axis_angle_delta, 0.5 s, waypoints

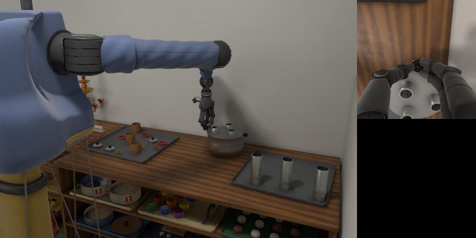R 923 -340 135, 3 0 -100, 100 -9 3, 12, tips 0 -17 176, 15 17 177, -15 18 178. Base. Camera -838 -1066 823, 84 43 -32, 46 -89 -1

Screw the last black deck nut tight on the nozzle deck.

position: 0.0 0.0 -0.1; rotation: 0.03 0.02 -1.00 19.1; gripper: 0.0; thumb: 0.0 2.8 -1.5; index: 0.0 -2.0 -0.9; middle: 0.0 -2.4 -1.0
base: 0.0 0.0 0.0
